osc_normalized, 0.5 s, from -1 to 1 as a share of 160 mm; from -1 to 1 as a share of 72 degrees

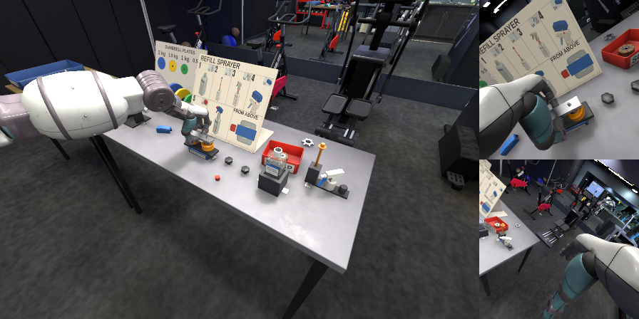R 479 -459 1271, 0 1 -100, 100 -1 0, 119, tips 21 -14 152, 30 130 154, 6 130 155. L 789 327 916, 0 0 -100, -97 26 0, 9, tips 24 -37 133, 27 -76 135, 9 -56 78. Base. Head 15 42. Camera 225 21 1372, 72 19 -67, 26 -97 0

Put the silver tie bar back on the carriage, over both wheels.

[0.000, 0.000, 0.000, 0.000, 0.000, 0.000, -1.00, 0.000, 0.000, 0.000, 0.000, 0.000, 0.000, 0.000, 0.000, 0.000, 0.000, 0.000, 0.000, 0.000, 0.000, 0.000, 0.75, -0.012, 0.113, 0.032, -0.019, -0.115, 0.037, 0.000, 0.003, 0.007, 0.000, 0.000, 0.000, 0.000, 0.000]
